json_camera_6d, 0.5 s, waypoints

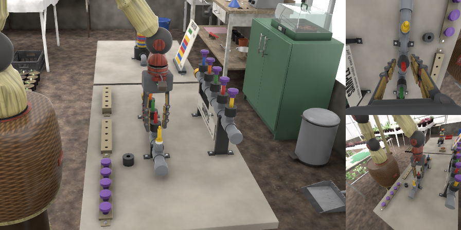R -57 26 1235, -5 89 46, -97 7 -25, 46. Camera 697, 4 -89 -46
{"arm": {"position": [-0.057, 0.026, 1.235], "rotation": [0.251, 0.455, -0.855, -0.967, 0.069, -0.247], "gripper": 0.046}}

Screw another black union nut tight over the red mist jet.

{"arm": {"position": [-0.056, 0.026, 1.235], "rotation": [0.950, 0.183, -0.253, -0.308, 0.421, -0.853], "gripper": 0.028}}
